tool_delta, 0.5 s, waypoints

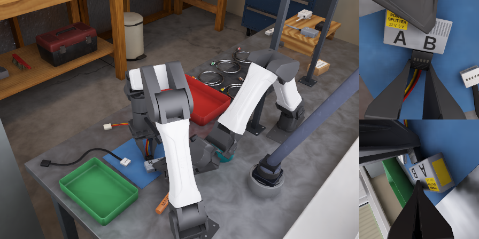R -35 757 700, -86 50 9, 49 87 -6, 0. L -61 769 748, 6 99 -14, -94 1 -35, 23. Camera 784, 3 64 77, 100 -5 0

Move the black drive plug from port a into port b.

R500500500 L501505499500490500490
